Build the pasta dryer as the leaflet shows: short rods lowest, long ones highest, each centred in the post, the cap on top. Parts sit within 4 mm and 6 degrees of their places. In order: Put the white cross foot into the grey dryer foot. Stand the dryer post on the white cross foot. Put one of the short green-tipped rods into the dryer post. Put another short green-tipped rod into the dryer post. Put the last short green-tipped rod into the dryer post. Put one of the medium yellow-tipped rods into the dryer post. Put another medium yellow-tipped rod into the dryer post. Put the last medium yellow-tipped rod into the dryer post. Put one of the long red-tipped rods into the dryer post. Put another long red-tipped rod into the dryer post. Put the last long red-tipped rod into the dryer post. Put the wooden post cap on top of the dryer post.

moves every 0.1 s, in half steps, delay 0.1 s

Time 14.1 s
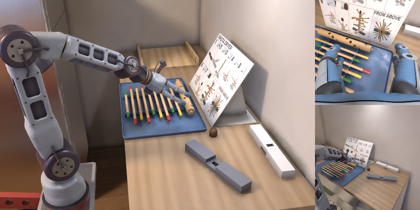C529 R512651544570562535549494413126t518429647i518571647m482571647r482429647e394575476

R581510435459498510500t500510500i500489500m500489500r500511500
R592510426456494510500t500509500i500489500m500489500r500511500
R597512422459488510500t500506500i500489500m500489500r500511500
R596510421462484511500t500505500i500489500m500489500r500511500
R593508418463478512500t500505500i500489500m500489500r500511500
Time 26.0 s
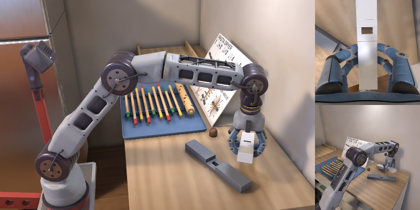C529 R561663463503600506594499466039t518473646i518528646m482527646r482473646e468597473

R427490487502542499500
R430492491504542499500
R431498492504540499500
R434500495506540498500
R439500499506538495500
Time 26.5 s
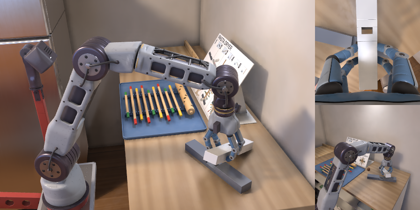C529 R542663461505600504574499433039t518473646i518528646m482527646r482473646e450585474

R449502501506534495500
R461500503505524496500
R474498500505516496500
R486496501502510496500
hold
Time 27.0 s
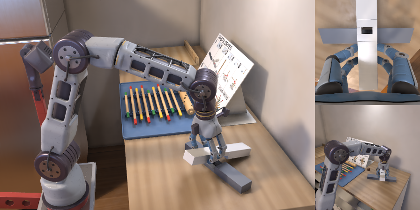C529 R531664461509599506555500417039t518473646i518528646m482527646r482473646e437580475

R498494501
R499494498503500497500
hold
R500494500
hold
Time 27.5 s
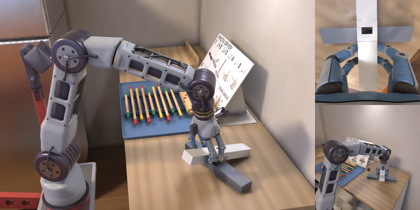C529 R531664461510599506555499416039t518473646i518528646m482527646r482473646e436580475

R500494500502500496500
R498496501
R496500501502500493500
R494508499507500489500
R492514496509500485500
R492514496509500485500
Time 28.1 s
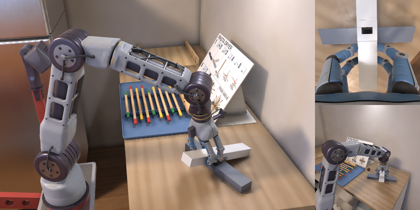C529 R531667461514599508555499416039t518473646i518528646m482527646r482473646e434579475

R492508496507500489500
R495504497505500493500t500526489i500464484m500464484r500536485
hold
hold
hold
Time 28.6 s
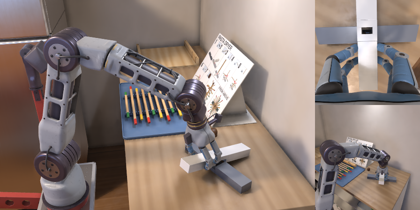C529 R530670461520597511554499416039t518473646i518528646m482527646r482473646e431578475

R498496501502500496500
R497502500505498493500
R496504498506498492500
R497506497506500492500
R496506498505500493500
R496506498505500493500
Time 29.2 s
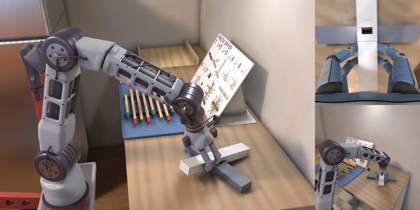C529 R529671461523596514555499417039t518473646i518528646m482527646r482473646e430578474

R496504498505500491500
R496506498505500491500
R496506495505500493500
R497506497505500493500
R496506498505500491500
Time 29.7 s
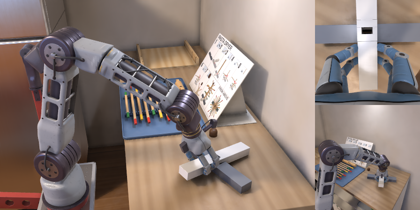C529 R529674460528594518555499417039t518473646i518528646m482527646r482473646e429578474

R496506498505500491500
R496506498505500493500
R496506498505500493500
R497504497505500491500
R496506498506500492500
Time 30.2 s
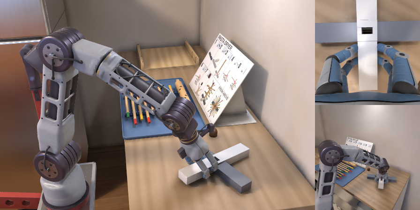C529 R528678460533592521555499417039t518473646i518528646m482527646r482473646e428578473

R495506497505500493500
R496504495503500495500
R497502497502500496500
R499496498
hold
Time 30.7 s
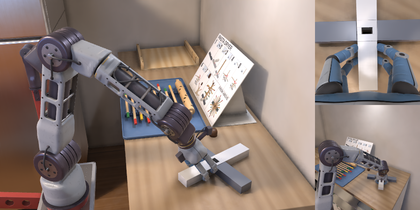C529 R528679460536590523555499416039t518473646i518528646m482527646r482473646e428577473

R499496498502500499500
hold
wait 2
R499494498t500523491i500468487m500469488r500531489
R500498500498500501500t500510497i500486496m500486497r500514497
Rt500499500i500500501m500500501r500500501
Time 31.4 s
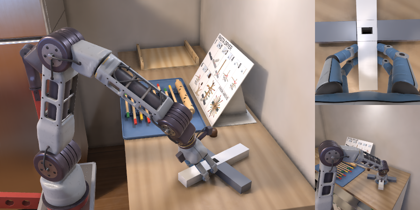C529 R528679460536591523555499417039t518473646i518528646m482528646r482473646e428578473

Ri500501500m500501500r500499500
Rt500499500
R498498501i500500499m500500499r500500499
R498492501t500499500i500502500m500501500r500499500
R500482500t500494500i500506500m500505500r500494500
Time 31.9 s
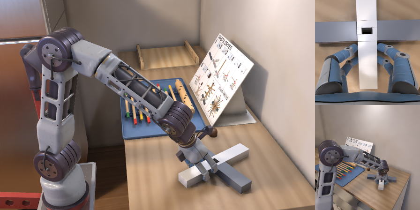C529 R528679460535591522555499417044t518471646i518530647m482530647r482471646e428578473

R500466500t500492500i500508500m500508500r500492500
R500456500t500494500i500506500m500507500
R500462500i500503500m500504500
R500474500m500501500
R500486500
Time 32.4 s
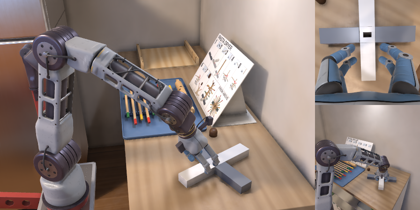C529 R528670460536591522555499416058t518464646i518537647m482537647r482463646e424577474

hold
hold
R499500508497494500500t500501500i500498500m500498500r500501500
R500498518492486499500t500505500i500495500m500495500r500505500
R500496531484476500500
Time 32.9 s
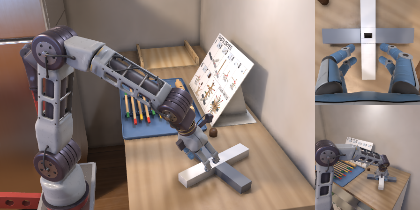C529 R528668461535591522558498418057t518464646i518537647m482537647r482463646e423576475

R500494544477466498500t500505500i500495500m500495500r500505500
R499492558472452495500t500501500i500498499m500498499r500501500
R497490572468442493500t500506499i500490498m500490498r500509499
R496488583465434490500t500501500i500498500m500499500r500501500
R496488589466428484500t500502500i500497500m500497500r500503500
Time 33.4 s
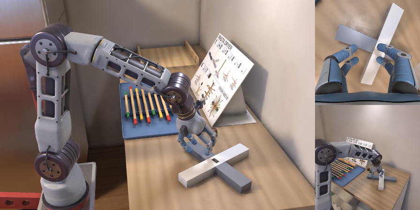C529 R527667475532594512585478452042t518471646i518528646m482529646r482471646e420576479

R496488592469426481500t500498501i500503501m500502501r500498501
R496488592472426482500
R496490592473424483500
R496488592476424484500
R497490593477424485500
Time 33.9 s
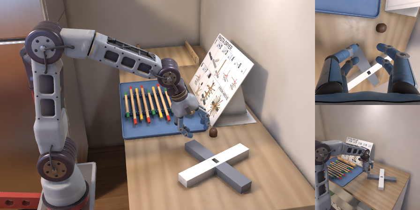C529 R526663500539591511588459526044t518470647i518530647m482529646r482470647e414575483

R497490596477422485500
R497490596476422486500
R497490596477422488500
R497492596478422489500
R497492596480422488500
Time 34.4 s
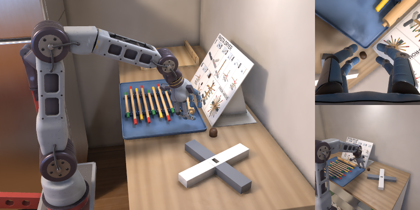C529 R526661526539590519540464584044t518470647i518530647m482529646r482470647e416575486

R497494596480422488500
R495494595480420488500
R497494593481420490500
R497492591484420490500
R496494589485418491500
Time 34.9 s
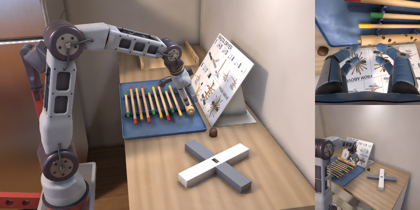C529 R525659552531591528468482593044t518470647i518530647m482529646r482470647e424577492

R496494586485418494500
R498494585485420497500
R499494584486420499500
R498494582486418499500
R497496578486420499500
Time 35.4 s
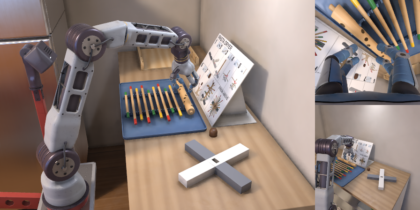C529 R523657576510595531411495546044t518470647i518530647m482529646r482470647e437583504

R498500569487430497500
R499506558489440496500
R497512544492454496500
R499520530493468498500
R498526517497484500500
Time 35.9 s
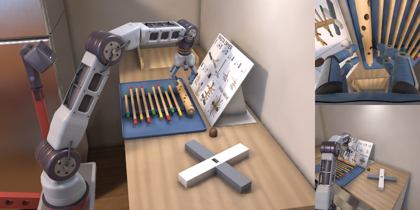C529 R522658591497598522400499492044t518470647i518530647m482529646r482470647e450593519

R501526507500494500500
R500516500
hold
hold
hold
R500510500t500502500i500498500m500499500r500502500
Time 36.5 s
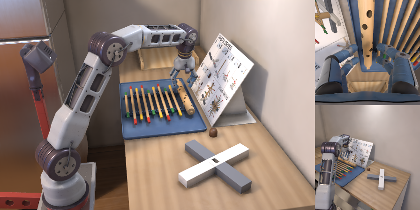C529 R522663593496598521401499487044t518470647i518530647m482529646r482470647e451595521

R498524501502500499500t500504499i500495499m500495499r500505499
R498542501t500502500i500499500m500499500r500502500
R500552500i500499500
R500546500
R499530498
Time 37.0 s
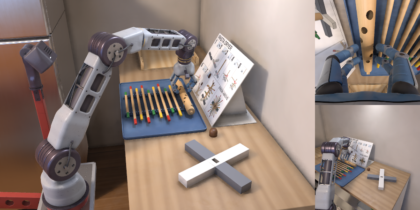C529 R522671593497598522401500487040t518472647i518528646m482527646r482472647e452595521

R500516500
R500506500
hold
hold
Rt500502500i500499500m500499500r500502500
R503502500t500505500i500495500m500495500r500505500
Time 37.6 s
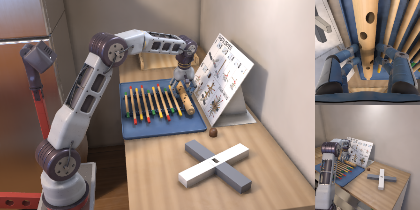C529 R522675593497598522401500487040t518472647i518528646m482528646r482472647e452595522

Rt500505500r500505500
Rt500505500i500495500m500495500r500505500
Rt500505500i500495500m500495500r500505500
Rt500501500i500499500m500499500r500502500
Rt500510496i500485495m500485495r500515495
Rt500520492i500472488m500472488r500528488
Rt500526487i500463481m500463481r500537481
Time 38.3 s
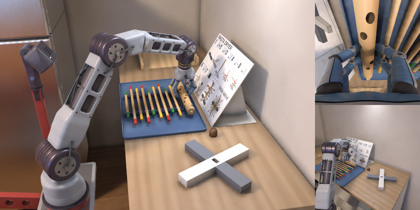C529 R522675593497598522401500487029t518478647i518523647m482523647r482478647e452595522

Rt500525488m500464482
R500498500r500535482
Rt500524489
hold
hold
R500488500
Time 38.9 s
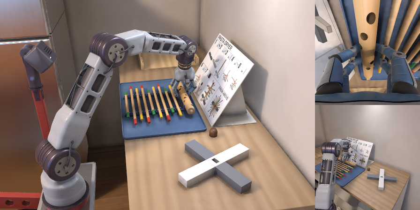C529 R522675593497598522401500487026t518480646i518522646m482522646r482479646e452595522

R500474500
R500456500
R500446500
R500450500
R500466500
